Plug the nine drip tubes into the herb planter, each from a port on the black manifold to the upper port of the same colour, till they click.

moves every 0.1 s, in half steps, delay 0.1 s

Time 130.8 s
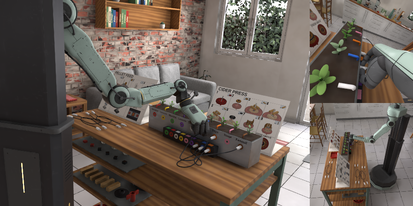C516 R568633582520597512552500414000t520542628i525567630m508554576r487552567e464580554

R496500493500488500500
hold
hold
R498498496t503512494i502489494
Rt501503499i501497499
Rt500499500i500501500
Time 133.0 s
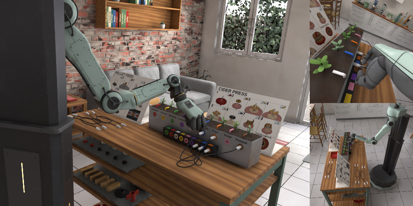C516 R557625585518597515563500422012t522535629i523578631m508553590r487548580e453587550

R418512565501476499500
R419512564503476500500
R419512561503474500500
R418512563503474500500
R417512564503476500500
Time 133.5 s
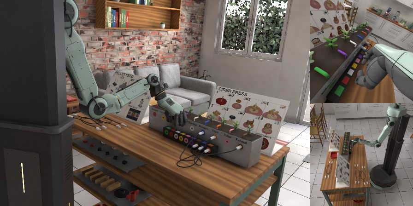C516 R534628603516597520579500439012t522535629i523578631m508553590r487548580e438593547

R418512565504476498500
R419512564504474498500
R418510563503474500500
R418510563503476500500
R419512564504476501500
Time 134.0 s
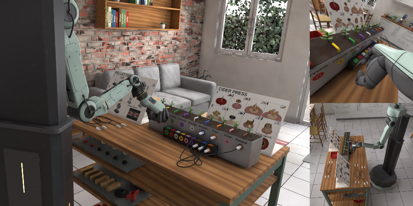C516 R511631620512596525591499459012t522535629i523578631m508553590r487548580e428595543

R418512565504474501500
R419512564503474500500
R419512564503474500500
R418512563503476503500
R418510563503476503500
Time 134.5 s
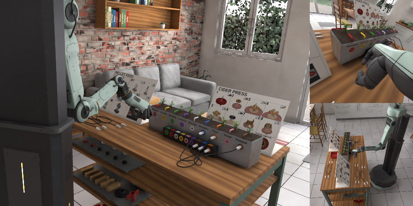C516 R487634638506595529598499482012t522535629i523578631m508553590r487548580e423596544

R419510564504474501500
R419510564504474501500
R419510564504474501500
R419510564504476501500
R419510564503476503500
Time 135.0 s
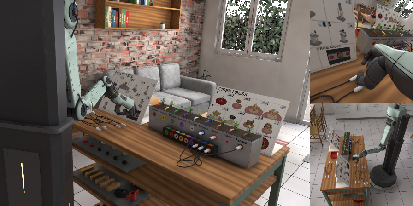C516 R464637656498595532600500506012t522535629i523578631m508553590r487548580e419595548

R419510567503474503500
R419512564504474501500
R419510564504476501500
R419510564503476503500
R421508565503474503500
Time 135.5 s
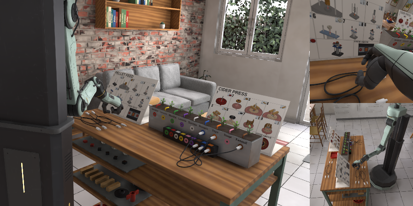C516 R440640674490594533596500529012t522535629i523578631m508553590r487548580e416592557

R419510564504474501500
R421510563504476501500
R428508558503478503500
R440506548503482503500
R454504536501486501500
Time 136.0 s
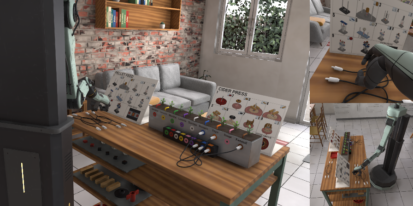C516 R418643690481593532587500550012t522535629i523578631m508553590r487548580e411587568

R471504525501490501500
R483502515501494501500
R493500507
hold
hold
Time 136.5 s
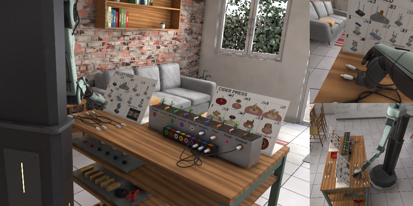C516 R412644695479593531583500555012t522535629i523578631m508553590r487548580e410586572

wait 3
R503500500
hold
hold
R497508514497500506500
R494516530493500510500
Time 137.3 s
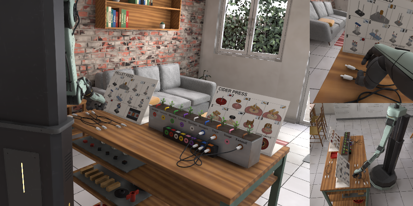C516 R412644695478592531583501555012t522535629i523578631m508553590r487548580e410585573

R492522540490500513500
R491530544489502514500
R496532533493502510500
R503530517
R510526507
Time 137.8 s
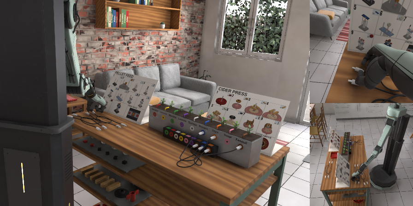C516 R410652705469592524583514554012t522535629i523578631m508553590r487548580e411574588

R517516508
R517510508503500497500
R514510508504500493500
R513508504504502493500i499503502
Ri499505503
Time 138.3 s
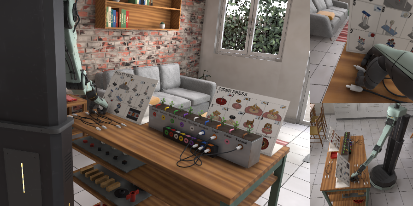C516 R414654708472592527583510554010t522535629i524575629m508553590r487548580e411572591

R503506497499500499500
Ri499506503
hold
hold
Ri499506503
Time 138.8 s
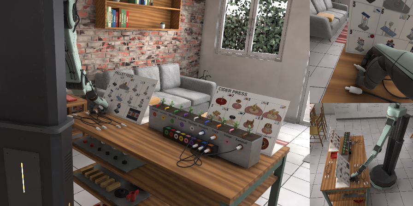C516 R414654708473592528584508554011t522535629i524577630m508553590r487548580e411572591

hold
R498508496499508499500
R496510493500520494500
R491510492501528490500i498505502
R491510492501532490500i498503502
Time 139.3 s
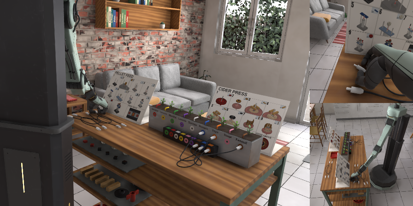C516 R414654708479593531589505546013t522535629i524580631m508553590r487548580e408570593

R494508492500526492500
hold
R500508494499504499500i499500501
hold
Ri500499501
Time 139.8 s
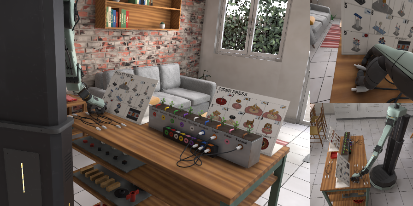C516 R413654707488593535595500533013t522535629i523581631m508553590r487548580e404565597

Rt500503500i500496500
Rt500504500i501494500
R498508496i501494500
Ri501494500
Ri501495500
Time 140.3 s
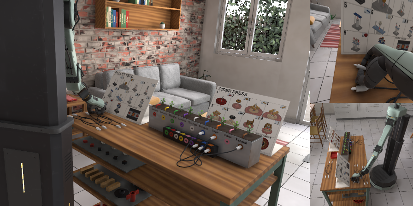C516 R413654707488593534595500532007t523538629i524574631m508553590r487548580e404565597

Rt499501500i500495500
R504506498t499502500i500495500
Rt499503500i500495500
Rt500502499i501497498
Rt501509495i502491494m500500497r500500497
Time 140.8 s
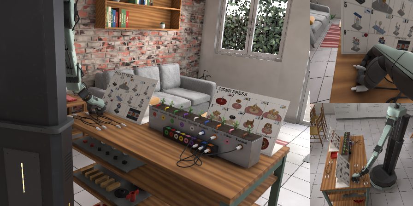C516 R413654707488593534595500532002t522539629i524568631m508553590r487548580e404565597

Rt502516492i503485490m500499496r500500496
Rt502518491i503484490
Rt502518492i503483491m500500496r500500497
Ri501484491m500500496r500500497
Rm500500496r500500497
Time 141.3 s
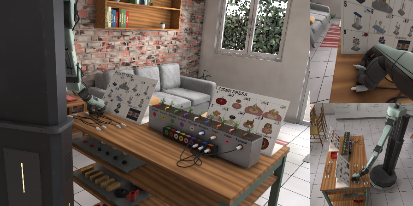C516 R413655707488593534595500532000t523541627i525566629m508552584r487549575e404565597

Rm500500496r500501497
Rt502518491m500500496r500501497
R500502497
R500498497m500501497r500501497
R499492499
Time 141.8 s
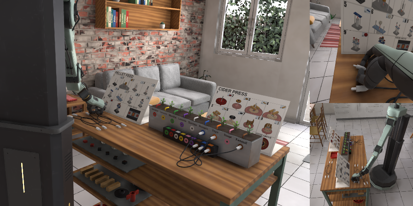C516 R413654707488593534595500532000t523541628i526566630m508552578r487550570e404566596

R499482501t502515493i501487493m500501498r500501498
R497470503t502510496i501491496m500501497r500501498
R493460504t502508497i498493497m500501498
R490452504r500501499
R490440507t503510495i499491495m500500501
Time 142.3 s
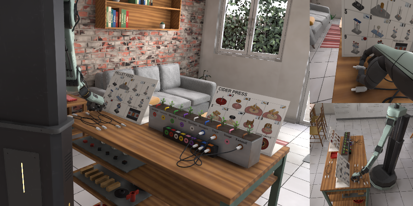C516 R412647707488593534595500532001t522541628i527566631m508554575r487551567e404570593

R487432507t503513494i501489494
R485422510t503515492i502487492
R483414512t503516492i502486491
R481408515t503518490i498484489
R481404515t504518490i498484489
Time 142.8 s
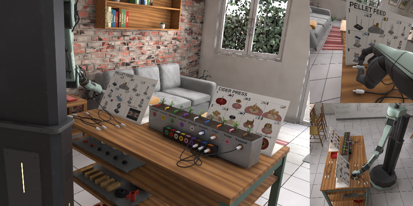C516 R408626710488593534595500532000t522541628i527566630m508554575r487552567e402570592

R482400513i503484490
R485398513
R488398513
R490398510
R493398510
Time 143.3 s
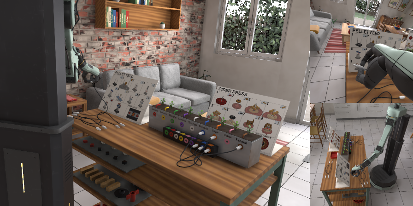C516 R403597713488593534595500532000t524541628i526566630m508554575r487552567e400564598

R496396510
R500396508
R502398507t503516491i502485491
R504398507t503516492i502486492
R509398505t502514493i502488493
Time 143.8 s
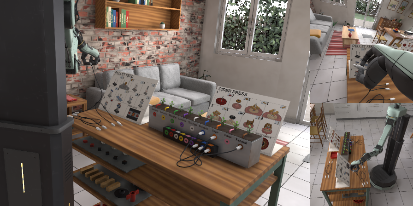C516 R403569715488593534595500532000t524541628i525566630m508554575r487552567e398552607

R511398503t501510496i501492496m500500499
R516402498501502499500t501508497i501493497
R521410492i499493496
R527420484501504496500m500500501
R535430478503506494500
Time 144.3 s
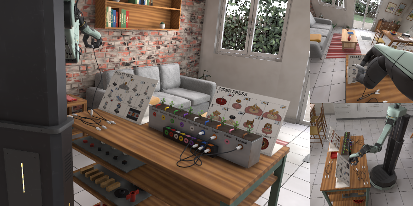C516 R407542715490593535595499531000t524541628i524567631m508554575r487552567e398541613

R542442471503508491500t501509496i502491495
R549450464504510490500t501511495i502489494
R556460456504510490500t502513494i503488493
R561472448504512490500t502514493i503486492
R567482442504514487500t502516492i503484490
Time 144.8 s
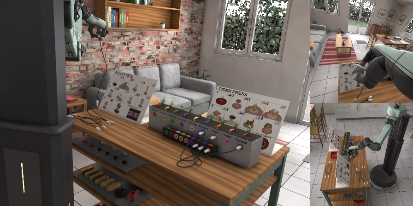C516 R421527705500592540597490523000t524542628i526567631m508554576r487552567e402543613

R574492438504516487500t502518491i502482488
R575498433504516487500i502483488
R576502432504518487500i504483489
R578502430503518486500
R575502430501518487500
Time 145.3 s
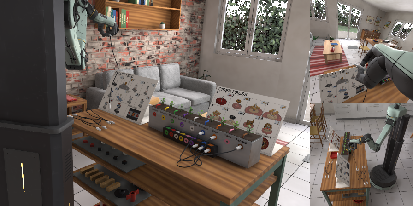C516 R442525687517589543597478508000t524542628i525567631m508554576r487552567e409555607

R575504430501518490500
R575504430501518490500
R573502429498520490500
R573502429500520492500
R572504431500520492500
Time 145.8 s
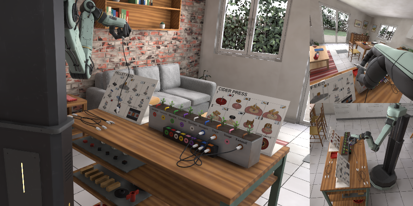C516 R464525668532586541595469491000t524542628i525567631m508554576r487552567e417563600

R572504431498520493500
R569502433498520496500
R567502436498518496500
R560504444498516496500
R551504449500514497500
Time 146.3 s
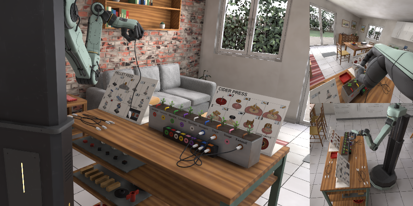C516 R484526649542584534590465475000t524542628i525567631m508554576r487552567e427568595

R543502458500512497500
R536502465500512497500t501513493i503486491m500500499
R529502470500510497500t500511495i502488493
R522502477499506499500t500506497i502492495
R515502484500504500500
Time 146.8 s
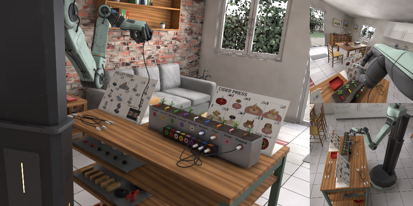C516 R495527639547583530587463466000t524542628i524567631m508554575r487552567e432570592

R508500491500504500500t500507497
R504500496m500500501
hold
hold
hold
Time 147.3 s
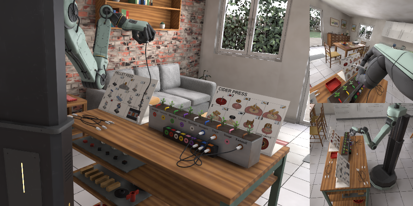C516 R497527637548583529586463464000t523541628i525567631m508554576r487552567e433570591

hold
hold
hold
hold
hold
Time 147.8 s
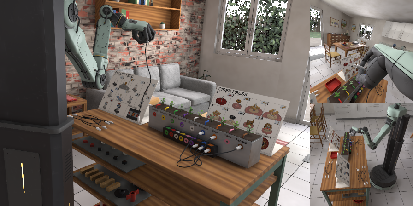C516 R497527637548583529586463464000t523541628i525567631m508554576r487552567e433570591

hold
R487512493497504497500
R473526488494510494500
R463546484491514495500
R461564480491518495500
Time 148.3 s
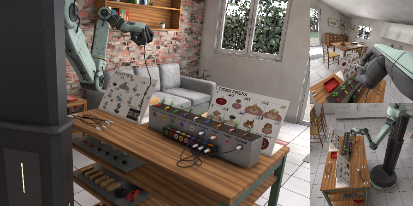C516 R493531635551582524583460461000t523541628i525567631m508554576r487552567e428574587

R477580475493518496500t501509497i501491495
R496590469494516500500t501511495i501489493r500500501
R519592463497514503500t501510496i501490494
R535588461502512504500t501508496i502491495
R544584459503510506500t501510496i502490494
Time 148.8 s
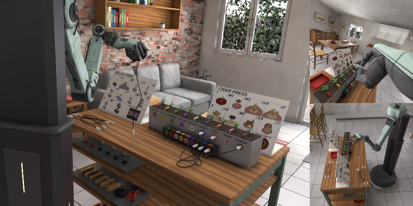C516 R492554626555582513576457451000t523541628i525567631m508554576r487552567e425586570

R550578456500508506500t502512494i503488492
R553574454500508506500t502514493i503486491
R554570452500510506500t502516492i502484490
R557568449499510504500t502518491i501483489
R557568449499508504500
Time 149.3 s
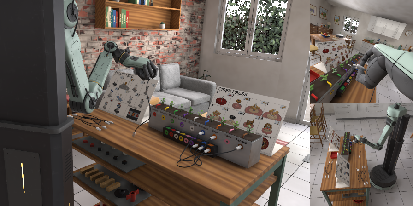C516 R506576613552585509573461444000t523541628i526566630m508554576r487552568e428592556

R557566449500508506500
R557566449500510506500
R557566449499510504500
R558568451500510506500
R557570452500512508500
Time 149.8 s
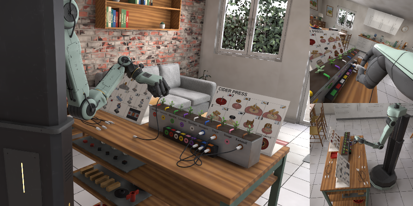C516 R522595599547588504570465438000t523542628i525566630m508554576r487552568e430594546

R558570453500512508500
R557570455502510507500
R554572455502510507500
R554574455502510507500
R553574456503510506500
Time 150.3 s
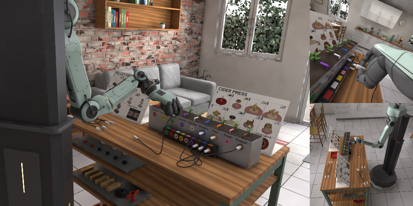C516 R538616586540592500565472430000t523542628i525566630m508554576r487552568e435594543

R546580464504508504500
R538584472503504503500
R524582487501502501500
R514576497
R517556500
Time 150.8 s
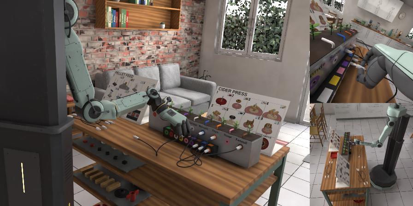C516 R548640578536593500562476426000t523542628i525566630m508554576r487552568e439593543

R520534497
R517518497t502519491i504482489
R513508498t501517492i503483490
Rt501515493i503484491r500500499
Rt501511495i503488494m500500499
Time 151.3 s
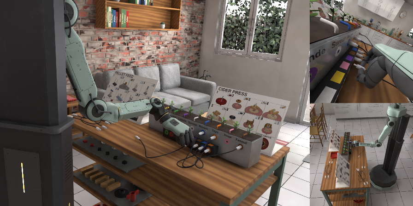C516 R552647577536593500562476426000t523542628i525567631m508554576r487552568e442592544

Rt500509496i501490495
Rt501509496
Rt502512494i500488493
Rt501510496i502490495
Rt501510496m500500501
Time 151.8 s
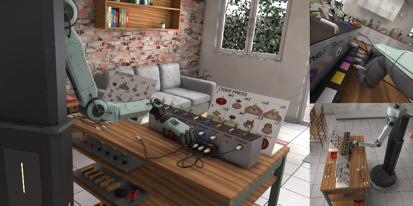C516 R552647577536593500562476426000t522542629i525567631m508554575r487552567e442592544

hold
Ri502489494
R499500499
hold
hold
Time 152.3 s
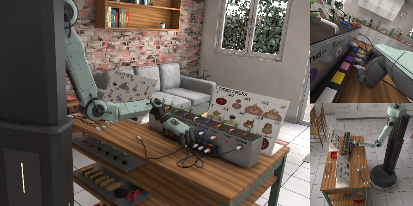C516 R552647577536593500562476426000t522541629i525566632m508554576r487552567e442592544

hold
hold
hold
hold
hold
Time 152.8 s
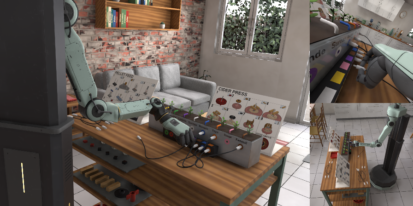C516 R552647577536593500562476426000t522541629i525566632m508554576r487552567e442592544

hold
hold
R500500500506488494500
R500500497511478488500
R498500493511480488500t502512494i502488493r500500501
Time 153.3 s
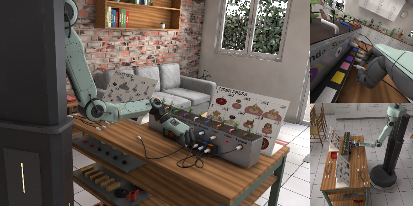C516 R552647578539592505566476429000t522541629i525566632m508554576r487552567e438594540

R498498496508486491500t502514493i503486492
R500500500506492494500i503487492
Rt501510495i502490494m500500499r500500499
hold
Rt502511495i498489494
